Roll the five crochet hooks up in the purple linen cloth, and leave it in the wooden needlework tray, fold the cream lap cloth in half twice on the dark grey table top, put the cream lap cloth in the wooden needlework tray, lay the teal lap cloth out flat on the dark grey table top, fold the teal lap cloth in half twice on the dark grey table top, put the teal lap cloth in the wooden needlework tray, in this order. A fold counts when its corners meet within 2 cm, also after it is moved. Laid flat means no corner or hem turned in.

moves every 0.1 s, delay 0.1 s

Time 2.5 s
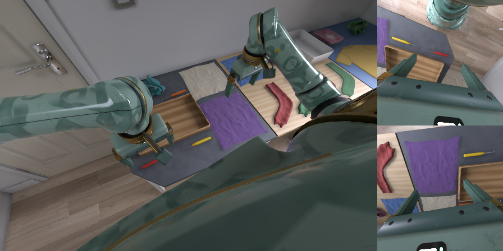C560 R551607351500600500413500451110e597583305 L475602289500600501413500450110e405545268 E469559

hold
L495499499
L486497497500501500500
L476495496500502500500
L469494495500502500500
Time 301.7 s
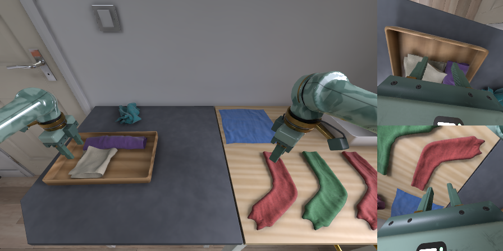C542 R568595317500600500422500438035e622550270 L394615344500600500498500600056e380562273 E500542

L505497500500485500492
L505497500500483499500
L505497500500482499495
L505498500500483500500
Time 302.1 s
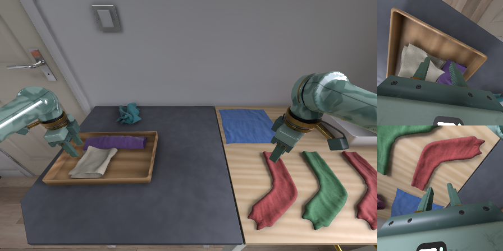C542 R568595317500600500422500438035e622550270 L396614344501600500475500597043e380562273 E500542

L505497501500483500495
L505497501500483500500
L505498500500483500496
L505498500500482500500
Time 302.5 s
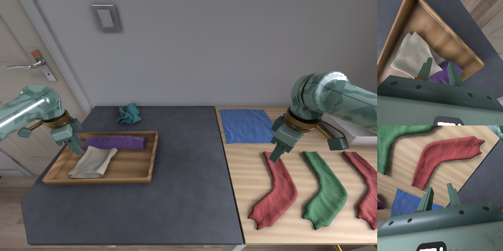C542 R568595317500600500422500438035e622550270 L399613345500600500448500585035e380561274 E500542

L504498500500482500500
L504499501500483500500
L503500501500483500500
L502500501500482500500
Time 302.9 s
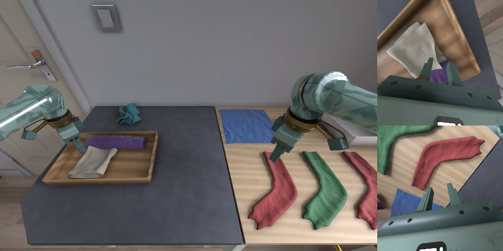C542 R568595317500600500422500438035e622550270 L400613345500600500427500569035e380560275 E500542

L502500501500482499497
L503500501500483499500
L503501501500483500500
L502501501500482500500
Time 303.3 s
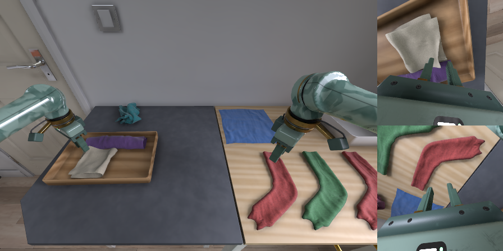C542 R568595317500600500422500438035e622550270 L401613346501600500413500550032e381560275 E500542

L502500501500482500500
L502500501500483500500
L502500500500483500500
L502501500500483500500
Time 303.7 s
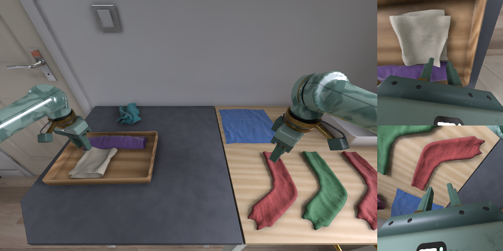C542 R568595317500600500422500438035e622550270 L402614346500600501403500525032e381559276 E500542

L502501501500485500500
L502503501500488500500
L501504500500492500500
L501506499500496500500
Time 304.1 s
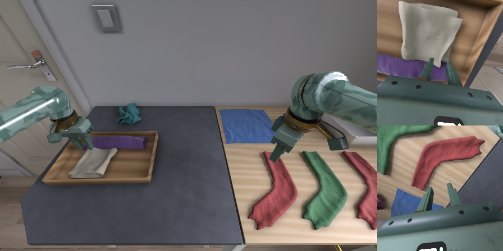C542 R568595317500600500422500438035e622550270 L403615347500600500400500504032e382559276 E500542

L500507500500498500500
L500508500
L500507499
L500505499
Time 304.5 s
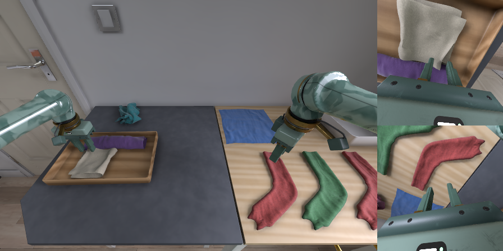C542 R568595317500600500422500438035e622550270 L403618347500600500400500501032e382560277 E500542

L500504500
hold
hold
hold
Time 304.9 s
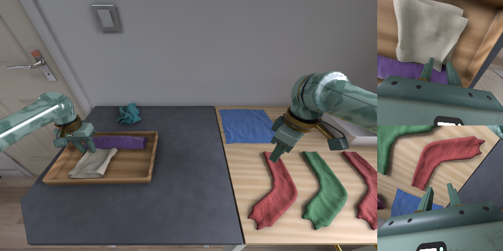C542 R568595317500600500422500438035e622550270 L403620347500600500400500502032e382561277 E500542

L500499499500500500493
hold
hold
hold
L500500500500500500496
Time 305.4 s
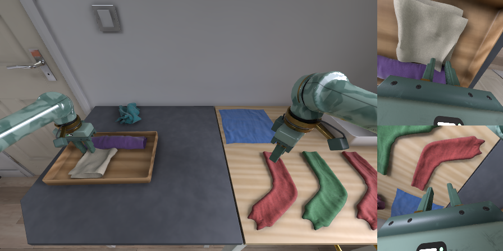C542 R568595317500600500422500438035e622550270 L403620347500600500400500502025e382561277 E500542

hold
L501499499500500500494
hold
hold
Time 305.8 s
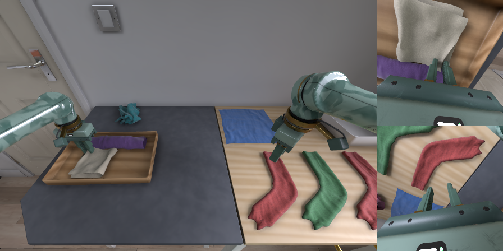C542 R568595317500600500422500438035e622550270 L403620347500600500400500502015e383561277 E500542

hold
L500500500500500500495
hold
hold
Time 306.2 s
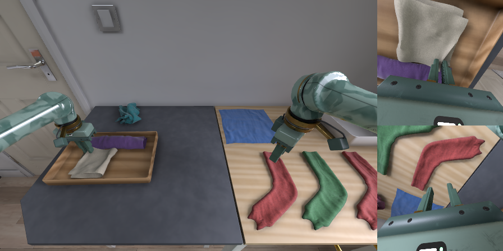C542 R568595317500600500422500438035e622550270 L403620347500600500400500502009e382561277 E500542

hold
L500499499500500500495
hold
hold
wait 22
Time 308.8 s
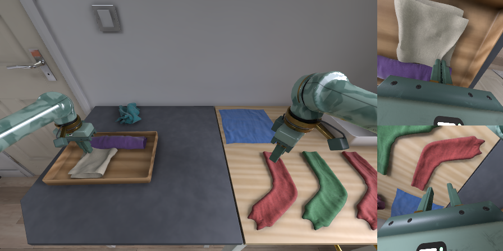C542 R568595317500600500422500438035e622550270 L403620347500600500400500502002e382561277 E500542

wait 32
L499499498
L498499497
L497500496
L497500496500501500500
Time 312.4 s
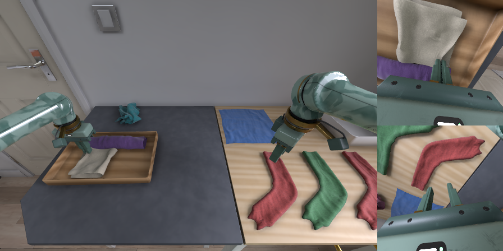C542 R568595317500600500422500438035e622550270 L403620346500600500400500502002e382561276 E500542

L497500497
L497501497
L497502498
L497502498
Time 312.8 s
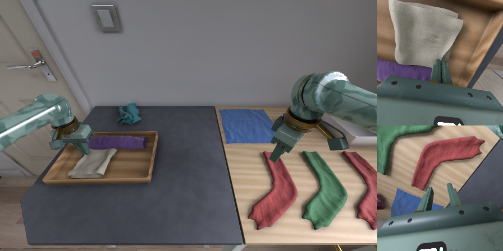C542 R568595317500600500422500438035e622550270 L401620345500600500400500502002e381561275 E500542

hold
hold
L500499500
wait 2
L498500499500500500510
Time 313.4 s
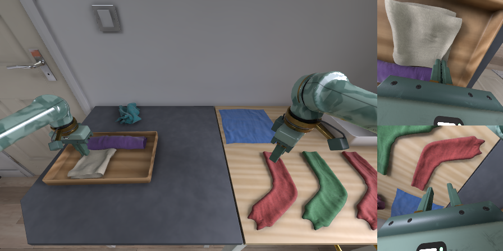C542 R568595317500600500422500438035e622550270 L401621345500600500400500502002e381561274 E500542

L497500499
L497499500
hold
hold
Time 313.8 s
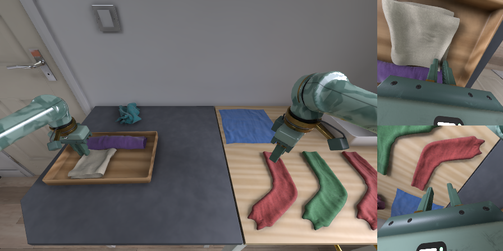C542 R568595317500600500422500438035e622550270 L400621345500600500400500502012e380561274 E500542

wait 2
L500499500
L499498500
L499497501
L498497501
L498498501
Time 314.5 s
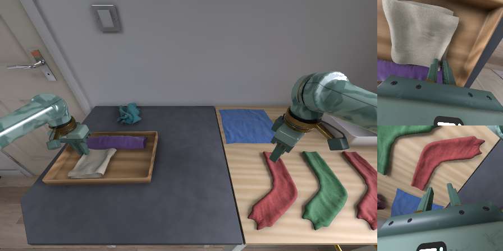C542 R568595317500600500422500438035e622550270 L399620345500600500400500502012e381561275 E500542

L497498501
L497499502
L497500502
L497501501500499500500
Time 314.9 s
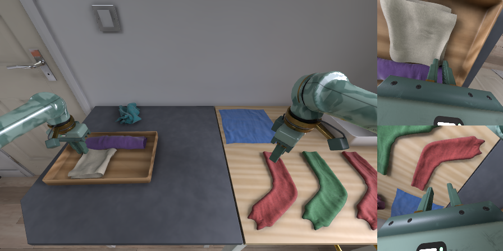C542 R568595317500600500422500438035e622550270 L398620346500600500400500503012e381561275 E500542

L497501501
L497502500
L498503500
L498503499
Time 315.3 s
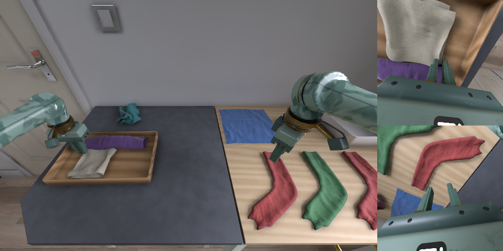C542 R568595317500600500422500438035e622550270 L397621346500600500400500502012e381561275 E500542

L499503499
L499502500
L500502500
hold
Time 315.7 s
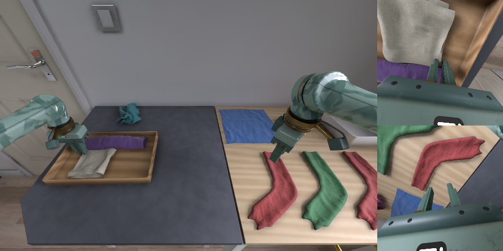C542 R568595317500600500422500438035e622550270 L397622346500600500400500502012e381562275 E500542

hold
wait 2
L499501500
L499502500
L500502499
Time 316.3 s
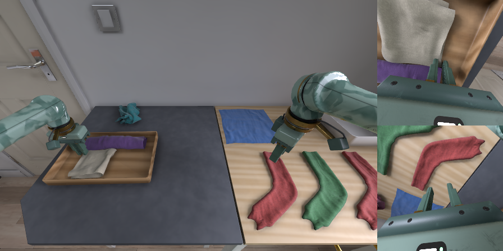C542 R568595317500600500422500438035e622550270 L396623347500600500400500502012e382562275 E500542

L500502499
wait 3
L500503499
hold
L500502499
hold
hold
L500499499
L500496499
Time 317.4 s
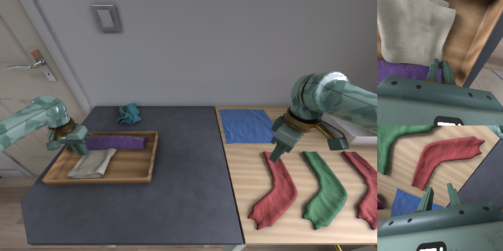C542 R568595317499600500422500438035e622550271 L397623347500600500400500502012e381562275 E500542

L499493500500501501500
L499490500500503501512
L499489499500506500500
L498490498500508500519
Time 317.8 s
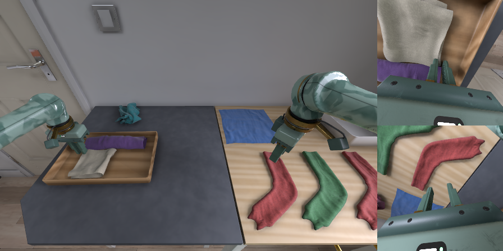C542 R568595317500600500422500438035e622550270 L396621346499600500400499504019e381561275 E500542

L497492498500511500500
L498493498500513500514
L498493498500513500500
L497493498500513500508
